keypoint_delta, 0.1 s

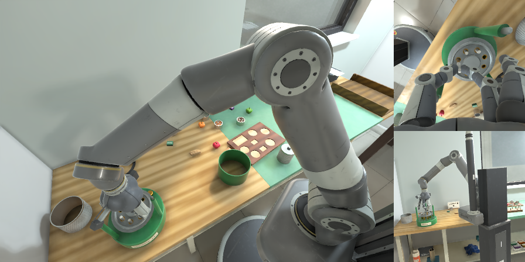R -228 598 220, -2 100 1, -90 -2 43, 2, tips 0 -14 175, 30 96 176, 0 12 178, -30 106 171. Camera 767, -3 72 69, 100 4 0

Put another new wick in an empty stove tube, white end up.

R500510500497501502505501498t500525487i500500500m500460476r500493504
